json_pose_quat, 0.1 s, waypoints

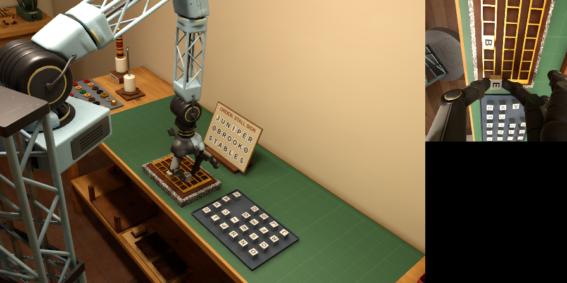R 534 -149 101, 4 -2 -100, 90 -43 5, 20, tips 0 -23 176, 30 110 168, 0 20 178, -30 110 168. Camera -579 -743 1094, 76 34 -56, 44 -90 5
{"arm": {"position": [0.534, -0.149, 0.101], "rotation": [0.020, 0.844, 0.535, 0.011], "gripper": 0.020, "thumb": [0.000, -0.023, 0.176], "index": [0.030, 0.110, 0.168], "middle": [0.000, 0.020, 0.178], "ring": [-0.030, 0.110, 0.168]}}

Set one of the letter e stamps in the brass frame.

{"arm": {"position": [0.529, -0.118, 0.098], "rotation": [0.018, 0.843, 0.538, 0.011], "gripper": 0.006, "thumb": [0.000, -0.020, 0.175], "index": [0.030, 0.111, 0.167], "middle": [0.000, 0.015, 0.177], "ring": [-0.030, 0.111, 0.167]}}
